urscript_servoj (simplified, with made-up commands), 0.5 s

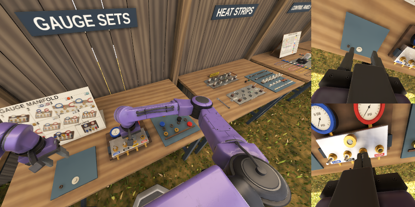R joints 77 26 95 108 -64 -113 116, 420 -22 86, 0 0 -100, 3 -100 0, 6. L joints 128 72 50 121 68 99 -155, 427 305 143, 0 0 -100, 19 -98 0, 50. Torso joints 784. Base. Camera 124 -32 643, 64 -28 -72, -40 -92 0
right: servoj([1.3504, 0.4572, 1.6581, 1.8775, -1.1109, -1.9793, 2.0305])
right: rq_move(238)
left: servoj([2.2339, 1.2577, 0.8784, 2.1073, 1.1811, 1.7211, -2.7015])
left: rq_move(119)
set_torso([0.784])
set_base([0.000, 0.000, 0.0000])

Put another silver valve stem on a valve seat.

right: servoj([1.3361, 0.4555, 1.6487, 1.8714, -1.1370, -1.9622, 2.0186])
right: rq_move(255)
left: servoj([2.2334, 1.2573, 0.8784, 2.1065, 1.1814, 1.7206, -2.7018])
set_base([0.000, 0.000, -0.0002])
